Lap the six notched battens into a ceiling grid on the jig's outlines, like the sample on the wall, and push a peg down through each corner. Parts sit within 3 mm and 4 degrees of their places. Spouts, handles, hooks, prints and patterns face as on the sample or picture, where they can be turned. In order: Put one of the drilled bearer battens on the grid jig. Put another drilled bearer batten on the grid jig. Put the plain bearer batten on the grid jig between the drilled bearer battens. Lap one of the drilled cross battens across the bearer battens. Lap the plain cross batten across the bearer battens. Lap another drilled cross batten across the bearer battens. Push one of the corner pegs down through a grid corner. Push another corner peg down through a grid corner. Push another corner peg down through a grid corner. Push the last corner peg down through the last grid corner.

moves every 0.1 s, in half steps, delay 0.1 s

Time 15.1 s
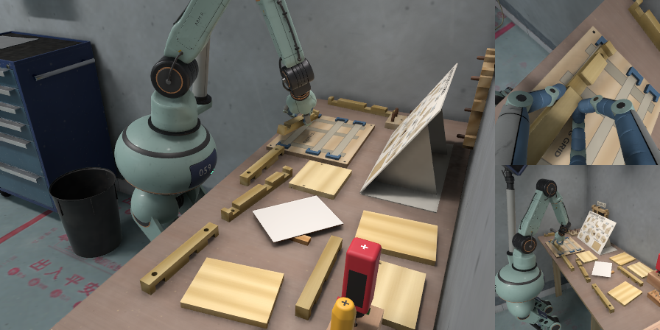C529 R545639581518577562597498475018t500474647i499510637m489508642e495514545

R517508522518496491500
R519508522514498492500
R514508519510500493500
R513506517
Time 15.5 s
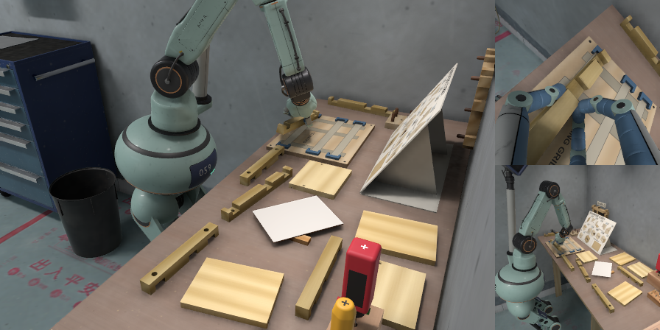C529 R546639582519569570597496478018t500474647i499510637m489508642e499517542

hold
hold
R514508519505500496500
R514508519511500495500
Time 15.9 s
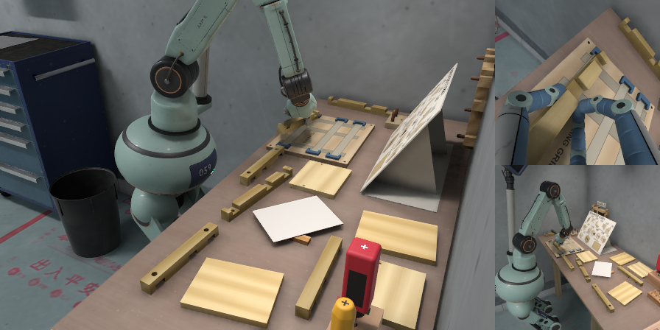C529 R546639582519568571597495478014t500476646i501506637m489509642e500518542

R514508519517498493500
R514506519518496491500i495493496
R516508520516498491500
R516508520513500494500
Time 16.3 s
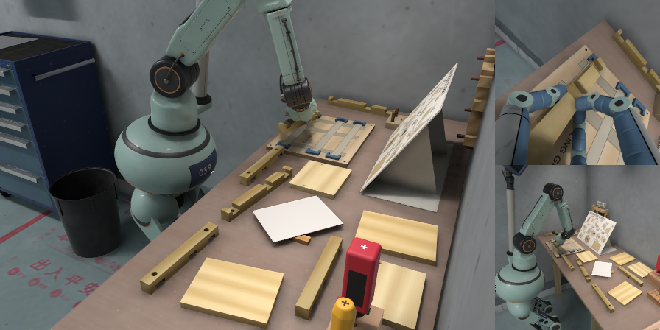C529 R546639582520559579598493481012t500475646i501504636m490509641e504522539

R516508520507500496500
hold
hold
R513510523507502496500
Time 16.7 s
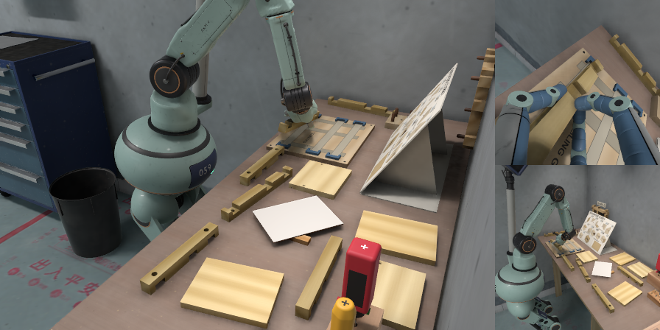C529 R546639582520556580598493481012t500475646i501504636m490509640e505523538

R514510525512500492500
R516510527516498491500m515489491
R516510527520498490500
R516512527518500491500
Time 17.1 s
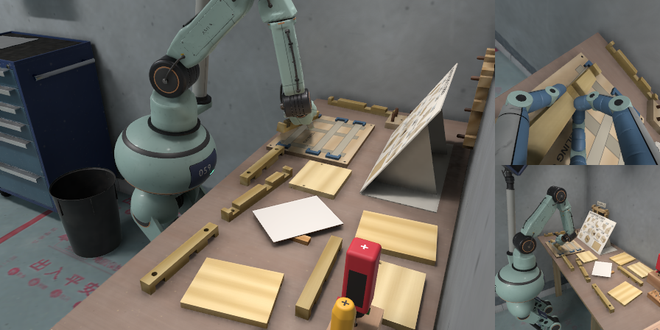C529 R546639583520547586598490483011t500474647i501502635m490507639e509527535

R516510527512500492500
hold
R518508526505502496500
hold
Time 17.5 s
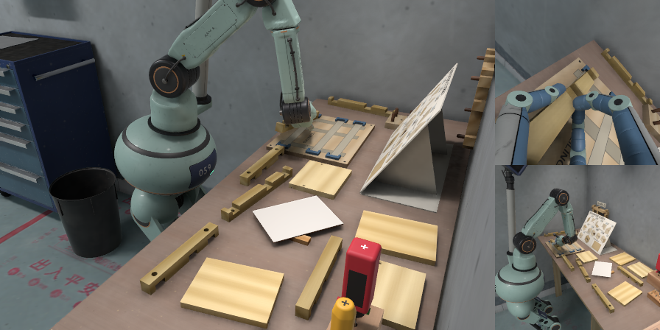C529 R546639583521542589598488483010t500473647i501501635m491507639e511530534

hold
R514508521
R511508518
R511510516496500499500
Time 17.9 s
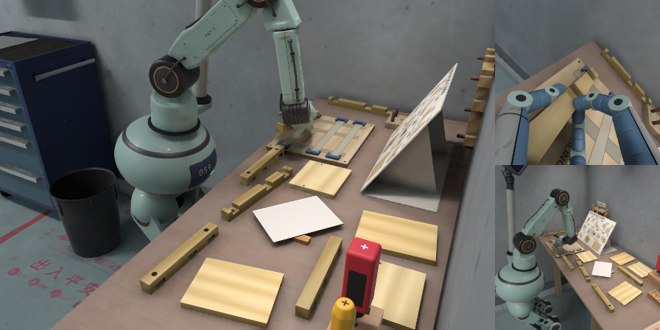C529 R546639583521541589598488483010t500473647i501501635m491507639e511530533

R511512516488496501500
R511512518482494501500
R514514519477494500500
R514514519477494500500
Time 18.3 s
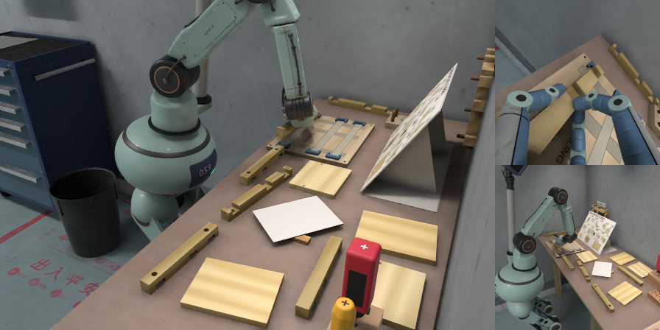C529 R546641583516553583599488488010t500473647i500501634m491507639e508526537

R516512518480496502500i496497499
hold
R512506519498500499500
R508506512i496498499m513486491
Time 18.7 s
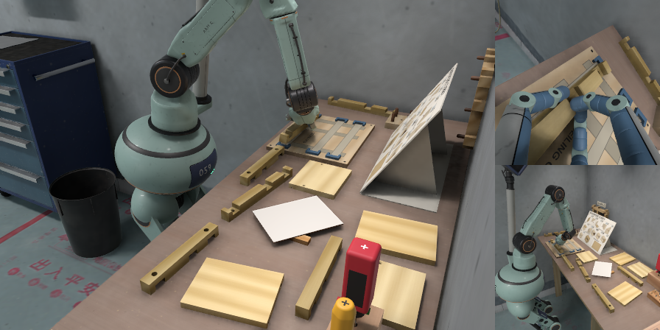C529 R548643585514561578599488492000t500488642i499498634m496508639e507525540

Rt500513494i497499500m510489494
Rt500515492i495498498m512488491
Rt500498502i511508510m493499505
Rt500496503i516510511m491502506
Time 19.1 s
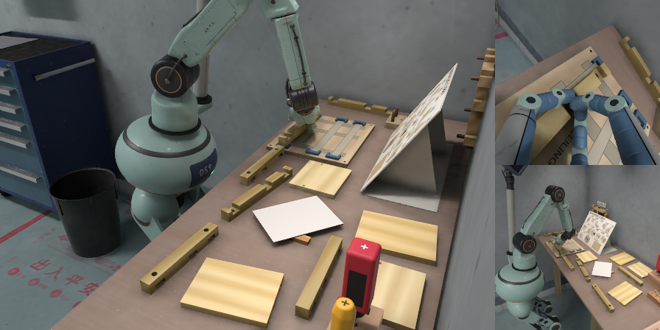C529 R548643585515561578599487491000t500487644i499498636m495508641e507525540

hold
Rm492501504
Ri503503502m491501504
Rm489501505
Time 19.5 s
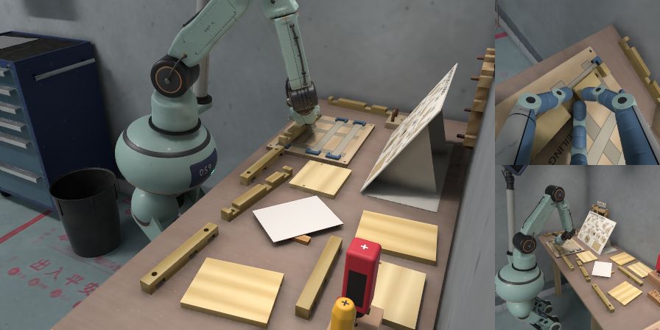C529 R548643585515560578599487491013t500484647i514508646m492507643e507524540

Rm488501506
Rm487502506
R501500502t500491500i507504500m482506504
R501492502t500481499i516509500m472513501
R501482502t500482500m470514500
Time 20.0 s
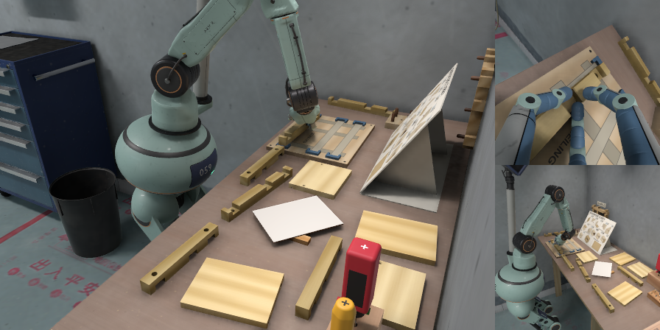C529 R548642585515561578599487491024t500478647i518510647m484509646e506524540

R500470500t500490500m474512499
R499464498496502501500m498502499
R496468495486508502500m508498500
R496474493478512504500m510496500
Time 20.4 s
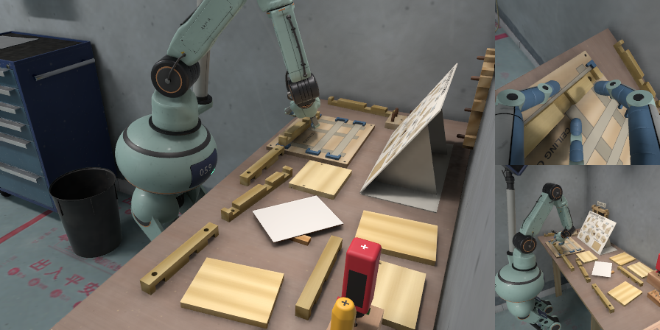C529 R548636585516563576599487490060t500465647i530517647m461521646e499517542

R493482492473514508500m507497500
R493490492471516508500
R495494491469516509500
R495496489470516511500
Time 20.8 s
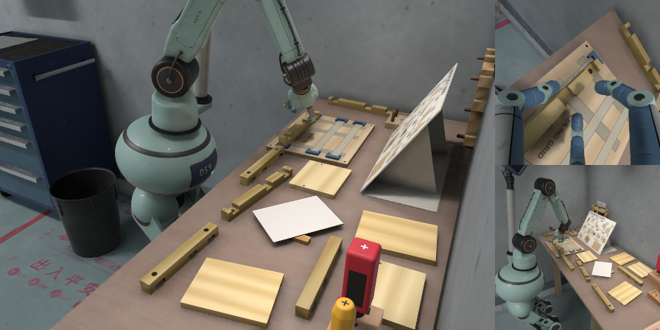C529 R546633582520578560598490481054t500464647i530518647m469517646e488510547

R495498489472516510500
R495498491472516512500
R495498491473516514500
R495498491473518514500
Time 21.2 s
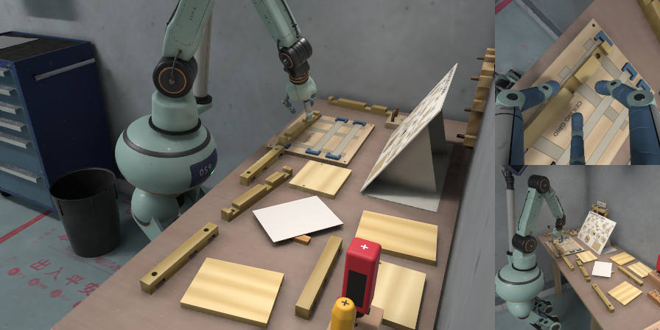C529 R545633580518590539595494471054t500464647i530518647m470517646e482507551

R496500493473518514500
R496500493473516514500
R495500491473516516500
R497502488474516518500
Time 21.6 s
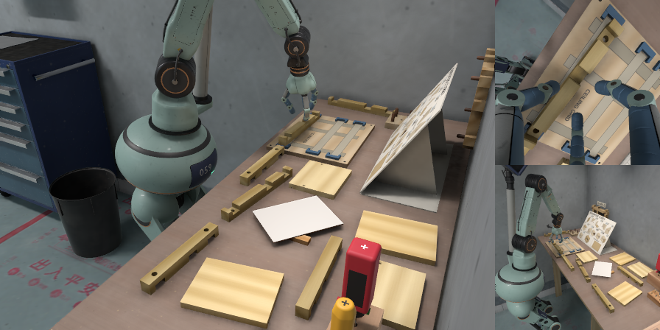C529 R544633577511598518592497460054t500464647i530518647m470517646e482506554

R497504490477516515500
R498504492483514513500
R498506494488508510500
R499506496492506507500
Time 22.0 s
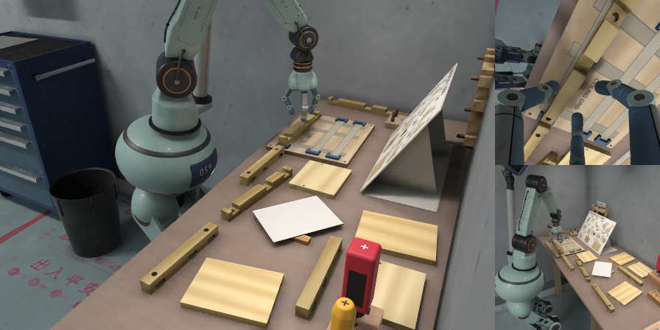C529 R543633575502600503587500451054t500464647i530518647m470517646e486508556

hold
hold
R498518501496500501500
R499536502494500502500
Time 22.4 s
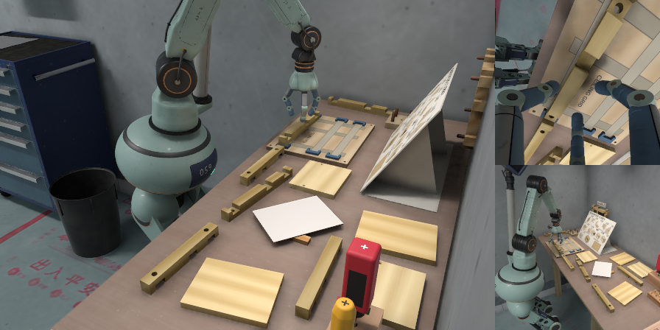C529 R543634574500600500586500449054t500464647i530518647m470517646e488509557

R499542504
R499540502
R498530501
R499516498
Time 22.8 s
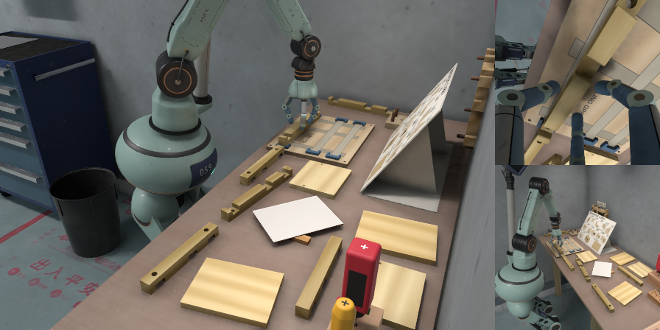C529 R543643575499600497586500449054t500464647i530518647m470517646e494513559

R500506500
R500502500
hold
hold
Rt500512500i490494500m510495500
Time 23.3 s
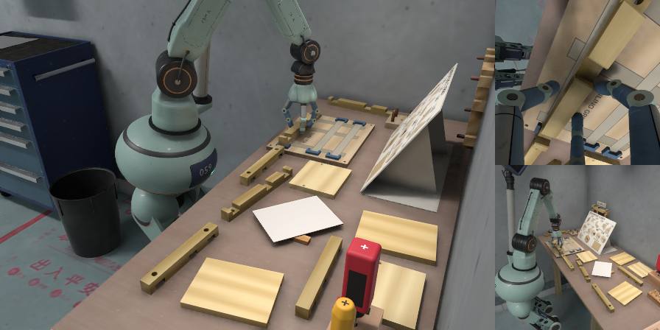C529 R543645575499600497586500449054t500464647i530518647m470517646e494513559

hold
Rt500512500i489494500m510494500
Ri495497500m505497500
Rt500506497i494496497m505496497
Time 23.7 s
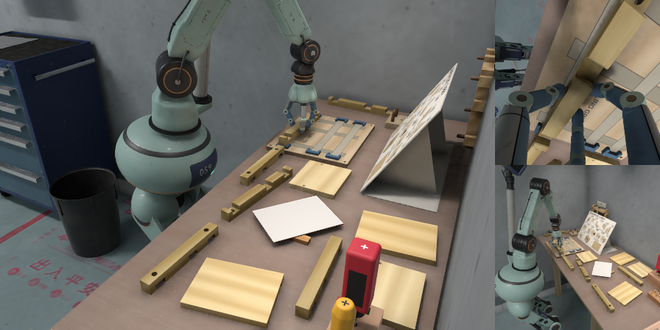C529 R543645575499600497586500449035t500475648i522513648m478513647e494513559

Rt500511494i488492493m512492493
Rt500514493i484489490m516490491
Ri487490493m514491493
R500496500t500516494i489489494m511490494
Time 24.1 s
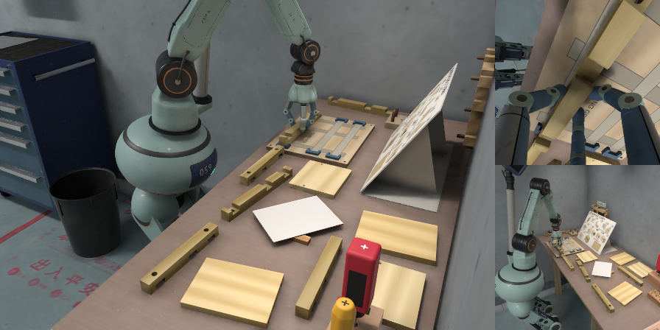C529 R543645575499600497586500449028t500475646i517512645m484512644e494513559

R500488500m509490495
R499482504499500498500
R500480513500496492500i491488494m508489495
R500486515500494487500
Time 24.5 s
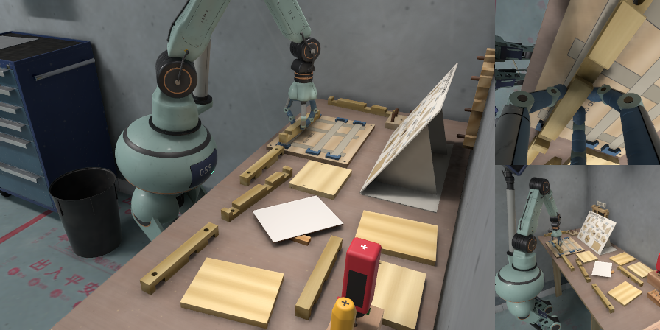C529 R543642575500600497586498449027t500475647i516512645m484512644e491511559

R502494514501496489500
R504498513502498491500i494487495m508489495
hold
Ri496486496m507490496
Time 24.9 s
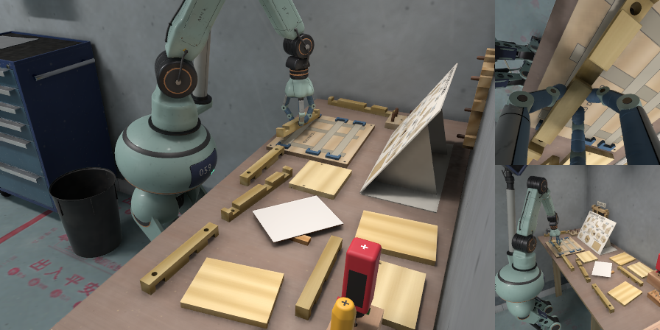C529 R542641577507600497587493452026t500475647i514512644m484510644e489510559

hold
Ri497485495m506490496
R505500503
R500500494t500517492i498485495
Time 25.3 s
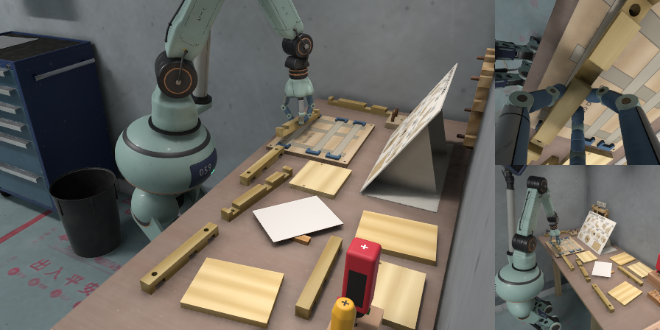C529 R542641577507600497588492452026t500474647i514512645m484510644e488510559

R499498490
R497492490t500518492i497485495m503491497
R496486493
R499484498m501490498
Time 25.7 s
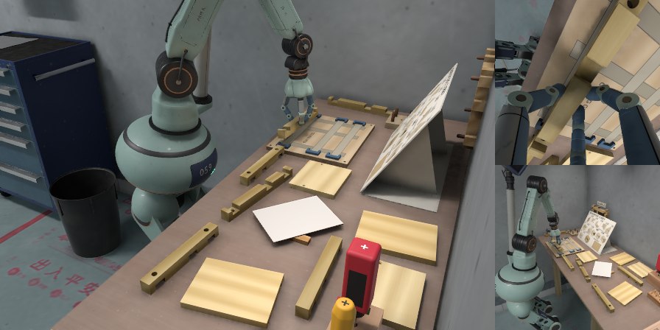C529 R542639575508600498587492452026t500474647i516510645m486510644e486509558

R501488502
hold
Ri496487495m501489497
hold
